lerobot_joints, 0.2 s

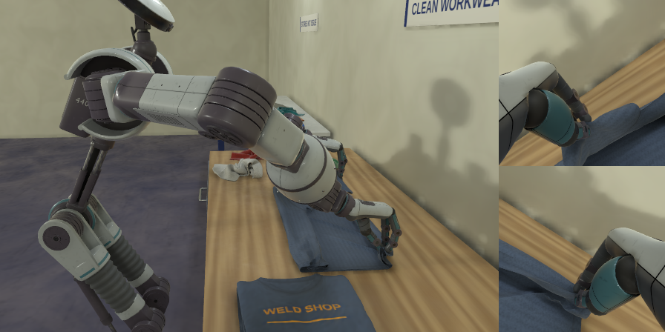R joints -57 127 46 109 4 -46 112, 787 -286 863, 36 0 -93, 93 0 36, 0, tips 18 45 154, 27 61 154, 5 62 156. L joints 67 49 -54 114 17 -63 56, 776 181 922, 34 -2 -94, -94 9 -34, 0, tips 21 -49 154, 30 -66 155, 6 -62 155. Torso joints 469. Base. Camera 340 -1344 1417, 7 96 -29, 100 -7 0
{"right_j1.pos": -57.1, "right_j2.pos": 126.8, "right_j3.pos": 46.3, "right_j4.pos": 108.6, "right_j5.pos": 3.6, "right_j6.pos": -45.9, "right_j7.pos": 112.3, "right_grip.pos": 0, "right_thumb_x.pos": 17.6, "right_thumb_y.pos": 45.3, "right_thumb_z.pos": 153.7, "right_index_x.pos": 27.0, "right_index_y.pos": 60.9, "right_index_z.pos": 154.1, "right_middle_x.pos": 5.0, "right_middle_y.pos": 62.0, "right_middle_z.pos": 155.7, "left_j1.pos": 67.2, "left_j2.pos": 48.7, "left_j3.pos": -54.1, "left_j4.pos": 114.3, "left_j5.pos": 17.1, "left_j6.pos": -62.7, "left_j7.pos": 56.4, "left_grip.pos": 0, "left_thumb_x.pos": 20.8, "left_thumb_y.pos": -48.5, "left_thumb_z.pos": 153.7, "left_index_x.pos": 30.2, "left_index_y.pos": -66.4, "left_index_z.pos": 155.4, "left_middle_x.pos": 6.3, "left_middle_y.pos": -62.4, "left_middle_z.pos": 155.3, "t1.pos": 468.5, "forward.pos": 0.0, "left.pos": 0.0, "turn_left.pos": 0.0}

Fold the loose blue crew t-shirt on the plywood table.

{"right_j1.pos": -57.8, "right_j2.pos": 126.4, "right_j3.pos": 45.1, "right_j4.pos": 110.0, "right_j5.pos": -1.7, "right_j6.pos": -48.0, "right_j7.pos": 116.4, "right_grip.pos": 0, "right_thumb_x.pos": 24.0, "right_thumb_y.pos": 74.2, "right_thumb_z.pos": 143.1, "right_index_x.pos": 28.9, "right_index_y.pos": 44.5, "right_index_z.pos": 147.2, "right_middle_x.pos": 6.6, "right_middle_y.pos": 51.4, "right_middle_z.pos": 150.0, "left_j1.pos": 63.1, "left_j2.pos": 49.4, "left_j3.pos": -53.8, "left_j4.pos": 117.9, "left_j5.pos": 9.9, "left_j6.pos": -64.4, "left_j7.pos": 61.5, "left_grip.pos": 0, "left_thumb_x.pos": 24.8, "left_thumb_y.pos": -76.5, "left_thumb_z.pos": 142.7, "left_index_x.pos": 28.8, "left_index_y.pos": -47.5, "left_index_z.pos": 147.1, "left_middle_x.pos": 6.8, "left_middle_y.pos": -51.7, "left_middle_z.pos": 150.2, "t1.pos": 468.0, "forward.pos": -0.1, "left.pos": 0.0, "turn_left.pos": 0.0}
